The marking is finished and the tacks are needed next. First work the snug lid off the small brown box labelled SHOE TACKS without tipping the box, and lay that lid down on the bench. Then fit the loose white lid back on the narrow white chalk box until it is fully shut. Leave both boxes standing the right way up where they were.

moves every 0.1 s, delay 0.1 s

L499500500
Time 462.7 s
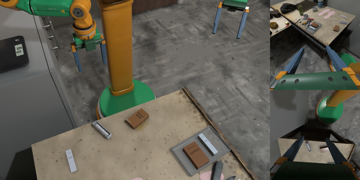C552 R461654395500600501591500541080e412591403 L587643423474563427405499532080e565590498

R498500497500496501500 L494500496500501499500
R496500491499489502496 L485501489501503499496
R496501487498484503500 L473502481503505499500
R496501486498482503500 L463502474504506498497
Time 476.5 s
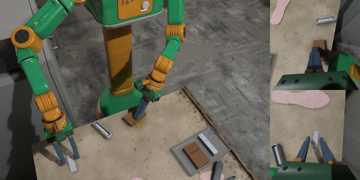C552 R444694322516592463408500460035e418617387 L501692363462586465432500574000e541645432

L501501501498500499500
L500504501495500496500
L500504501495500496500
hold
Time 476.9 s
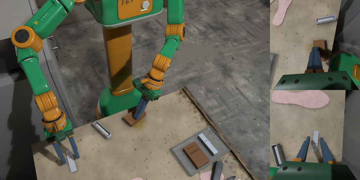C552 R444693323516592463408500460035e418617387 L501692363465585461432506573000e541646433

L500504501502500500500
L501502501505500503500
L501502501507500506500
L501504501507500506500
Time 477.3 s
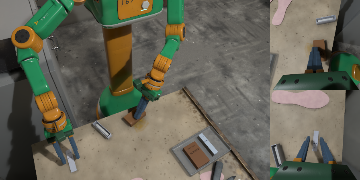C552 R444694323516592463408500460035e418618387 L501692363462585464432501574000e541646433

L500504501505500504500
hold
L500502501500500499500
L500499501498500498500e503501501
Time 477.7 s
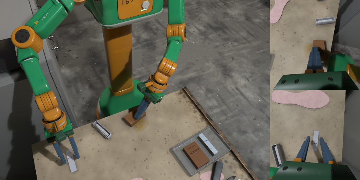C552 R444693323516592463408500460035e418618387 L501692363458585469433493574000e541644430

L500496501497500497500
L500493501497500497500
L500493501498500498500
hold
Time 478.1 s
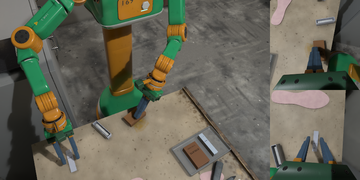C552 R444694322516592463408500460035e418618387 L501691363461586466432498574000e542645431

hold
hold
L498500504499500500540
L496500506499501500540
L494499507500501500540
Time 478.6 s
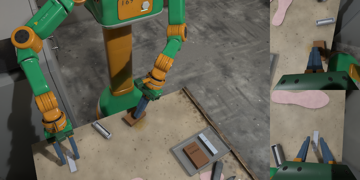C552 R444694322516592463408500460035e418617387 L501690363462586465432500574008e542645432

L493500508500500500522
L495502505
L499504502
L501505501
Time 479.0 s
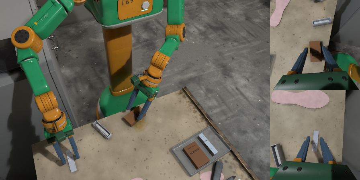C552 R444694323516592463408500460035e418617387 L498691366462585465433500574052e541646434

L501504501
L500503501
hold
hold
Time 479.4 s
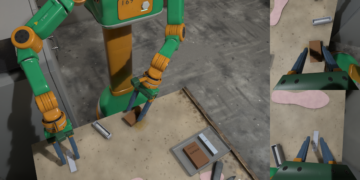C552 R444694322516592463408500460035e418617387 L498692366462585465433500574052e541646434

hold
L501500501500500500493
hold
hold
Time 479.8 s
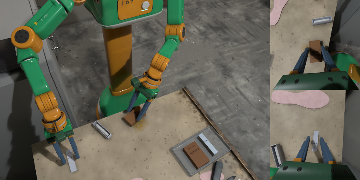C552 R444694322516592463408500460035e418617387 L498693366462586465433500574045e541646434

L500500501
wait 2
L500500501500500500460
L500500501500500500460
L501500501500500500490
L501500501500500500490
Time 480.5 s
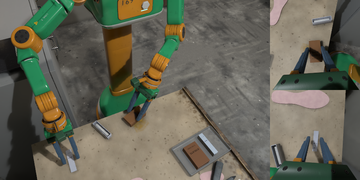C552 R444694322516592463408500460035e418617387 L498693366462586465433500574043e541646434

L501500501500500500490
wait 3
L503499498
L506499495
L506499494
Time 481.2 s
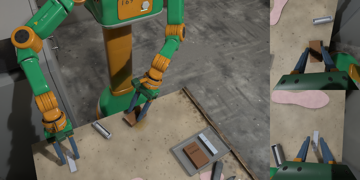C552 R444694323516592463408500460035e418618387 L499693365462586466433500574043e541646434

L506499495
hold
L502499500499500500510
L501499501499500500506
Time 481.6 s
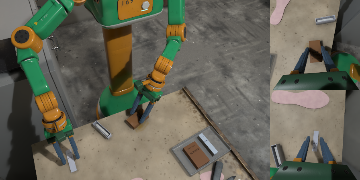C552 R444694322516592463408500460035e418617387 L501693363462586465433500574044e541645432

L500500501
hold
hold
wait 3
L501499501500500500496
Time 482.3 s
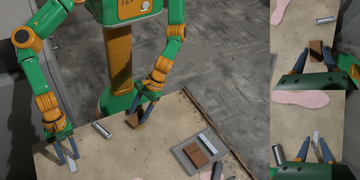C552 R444694322516592463408500460035e418617387 L501693363462585465433500574049e541645432

hold
L500500501500500500460
L500500501500500500460
L500500501500500500490
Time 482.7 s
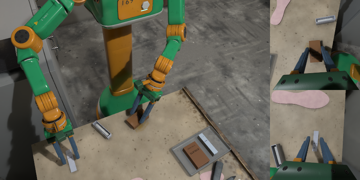C552 R444694322516592463408500460035e418617387 L501693363462586465433500574043e541645432

L500500501500500500490
L500501501498500499490
L500503501496500496500
L500504501496500496500
L501504501498500498465
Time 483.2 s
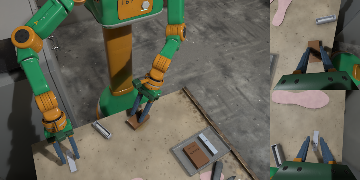C552 R444693323516592463408500460035e418617387 L501693363465585461433506574034e541646433

hold
L501501500
hold
hold
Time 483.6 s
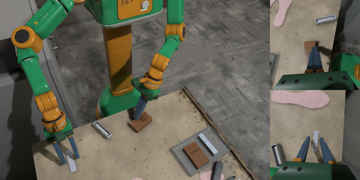C552 R444694323516592463408500460035e418618387 L501692363466585461433507574000e541646434

hold
hold
L501498501502500502500
L501495500503500503540
L504495497503500503540
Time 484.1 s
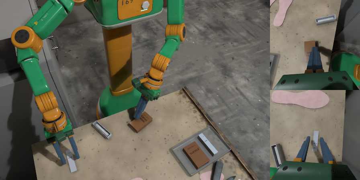C552 R444694322516592463408500460035e418618387 L501692363464585462433505574000e541646433

L506497495503500503540
L508498494502500502520
L508500494
L505501496
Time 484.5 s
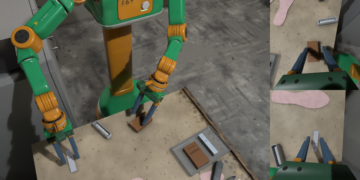C552 R444694322516592463408500460035e418617387 L503691360461585466433499574052e542644430

L502503500500500500500
L501504501
L500504501
L500503501
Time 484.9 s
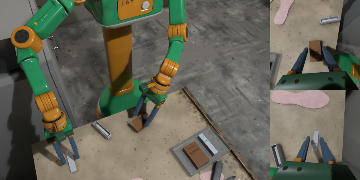C552 R444694323516592463408500460035e417617387 L505692359461585466433499574052e542643429

hold
L501501501
hold
hold
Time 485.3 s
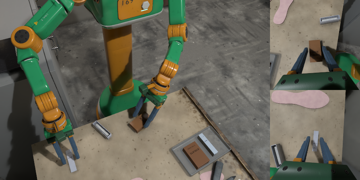C552 R444694322516592463408500460035e417617387 L505693359461585466433499574052e542643429

hold
L500497501
L500495501
L500498501
hold
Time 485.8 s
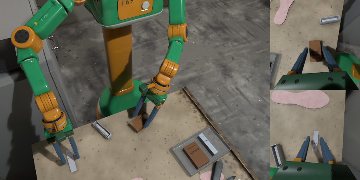C552 R444694322516592463408500460035e418617387 L505692359461585466433499574052e542643429

L500501501
hold
L501500501500500500493
hold
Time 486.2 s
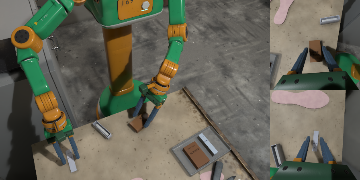C552 R444694322516592463408500460035e418617387 L505693359461585466433499574052e542643429

hold
hold
L500500501500500500460
L500500501500500500460
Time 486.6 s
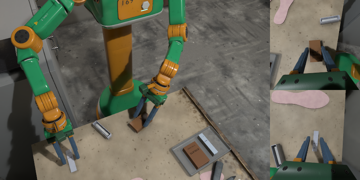C552 R444694322516592463408500460035e418617387 L505693359461585466433499574045e542643429

L500499502500500500490
L500499502500500500490
L500500501500500500490
L500500501500500500467
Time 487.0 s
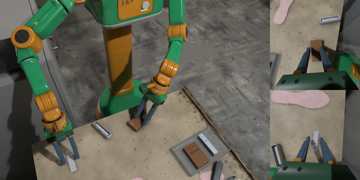C552 R444694322516592463408500460035e418617387 L505692359461586466433499574033e542643429

L500500501
hold
hold
hold
L500497501499498500500
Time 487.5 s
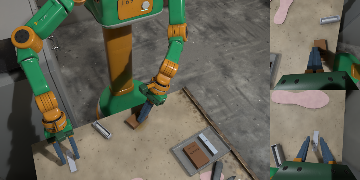C552 R444694323516592463408500460035e418617387 L505692359461586466433499574000e542643429

L500494501499496500540
L497494504499497500540
L493497508500499500540
L492499509500500500529
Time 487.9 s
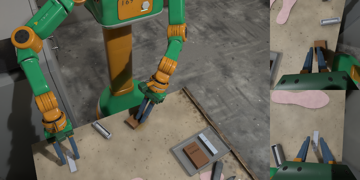C552 R444694322516592463408500460035e418617387 L504691359462585464430500572012e542644430

L492500508
L495501505
L499503503
L500503501
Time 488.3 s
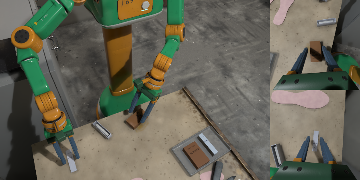C552 R444694323516592463408500460035e418617387 L501691363463585463430500571052e540646433

L500502501
hold
L501500501
hold
